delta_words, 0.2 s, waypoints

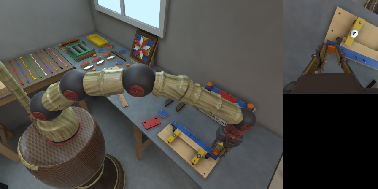R 374 742 330, 1 100 0, -93 0 37, 29. Base. Camera 820, -1 71 70, 100 1 0

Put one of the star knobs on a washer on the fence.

R right 0 cw 27 close 10 B500500500
